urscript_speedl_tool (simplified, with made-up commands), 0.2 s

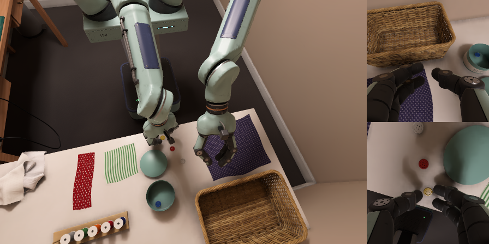R -44 656 215, 2 100 1, -87 2 -50, 20, tips 0 -22 177, 15 20 178, -15 20 178. L 140 548 100, 10 77 -64, -99 0 -16, 14, tips 0 19 177, 15 -18 178, -15 -18 178. Camera 691, 6 92 39, 100 -7 0

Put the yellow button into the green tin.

right: speedl(in_tool([0.000, -0.002, 0.042, 0.00, 0.00, 0.00]), a=5)
right: rq_move(222)
right: set_thumb([0.000, 0.000, 0.000])
right: set_index([0.000, 0.000, 0.000])
right: set_middle([0.000, 0.000, 0.000])
left: speedl(in_tool([0.000, 0.000, 0.000, 0.00, 0.00, 0.00]), a=5)
left: rq_move(232)
left: set_thumb([0.000, 0.000, 0.000])
left: set_index([0.000, 0.000, 0.000])
left: set_middle([0.000, 0.000, 0.000])
